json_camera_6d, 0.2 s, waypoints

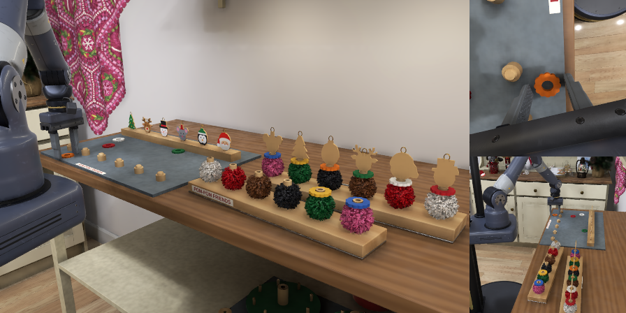R -487 -12 1219, 3 96 28, -52 25 -82, 49. Base. Camera 348, -3 -96 -29
{"arm": {"position": [-0.487, -0.012, 1.219], "rotation": [0.857, 0.119, -0.502, -0.515, 0.251, -0.820], "gripper": 0.049}, "base": [0.000, 0.000, 0.000]}

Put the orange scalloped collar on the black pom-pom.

{"arm": {"position": [-0.487, -0.013, 1.219], "rotation": [0.857, 0.126, -0.500, -0.515, 0.251, -0.820], "gripper": 0.034}, "base": [0.000, 0.000, 0.000]}
